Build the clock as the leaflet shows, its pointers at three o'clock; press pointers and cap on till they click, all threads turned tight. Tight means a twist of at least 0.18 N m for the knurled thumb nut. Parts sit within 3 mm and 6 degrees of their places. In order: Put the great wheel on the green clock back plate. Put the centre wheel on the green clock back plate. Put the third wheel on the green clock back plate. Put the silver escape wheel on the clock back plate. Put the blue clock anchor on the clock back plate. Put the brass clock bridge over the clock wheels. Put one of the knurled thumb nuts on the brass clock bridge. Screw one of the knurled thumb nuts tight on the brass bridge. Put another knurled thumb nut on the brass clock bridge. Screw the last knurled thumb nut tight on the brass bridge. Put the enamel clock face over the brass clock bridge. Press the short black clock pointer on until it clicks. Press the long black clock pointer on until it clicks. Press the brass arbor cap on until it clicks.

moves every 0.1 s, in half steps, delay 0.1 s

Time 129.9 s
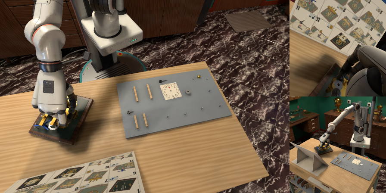C561 R436648313499600500496500400008t525544654i526585656m509563592r485560581l469559574e447535435

hold
Rt500501499i500499499m500500502r500500501l500500501
Rt500496500i500504500m500500503r500499503l500499503
Rt499496500i502505500m500500504r500499504
Rt493498500i506503500m500500504l501499503
Rt488502500i511498500m500500503r500500503l501500502
R500498503t486505500i512495500m500500503l501500502
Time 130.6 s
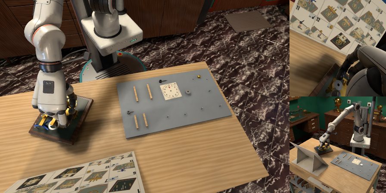C561 R436648313499600500496500400014t520541654i531589656m509563597r486559586l469558578e447535435

Rt491506500i508494500r500500502
Rt498506500i502494500m500500502l501500502
Rt503507499i497494499r500500501
Rt505507499i496493498m500500501r500500501
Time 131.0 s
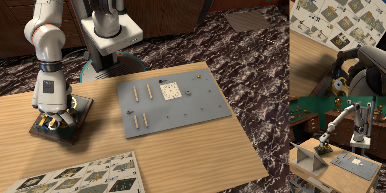C561 R436648313499600500496500400001t510549654i539581656m509563600r486559588l470558580e447535435

Rt505504499i497496498m500500501
Rt505502499i497497498
Rt506502499i496498498r500499501l500500501
Rt507501499i495498498m500500501
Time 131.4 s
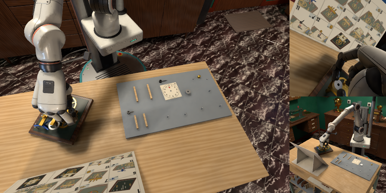C561 R436648313499600500496500400002t513549654i537581656m509563601r486559589l469558581e447535435

Rt508501498i494498498r500500501
Rt509502498i493498498
Rt509503498i493497498
Rt508504498
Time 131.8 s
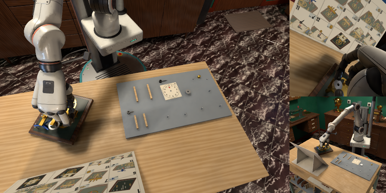C561 R436648313500600500496500400007t519545654i529584656m509563601r486559590l469558582e447535435

Rt507505498i498496498
Rt504499500i499501500
Rt503496500i499505500
Rt501496500
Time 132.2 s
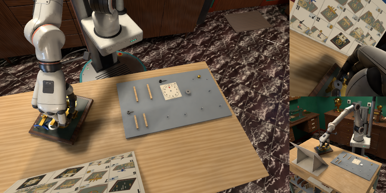C561 R436648313500600500496500400010t525543655i525586656m509563602r486559590l469558582e447534435

Rt496497500i503503500
Rt489501500i509499500
Rt485504500i514496500
Rt487506500i512494500
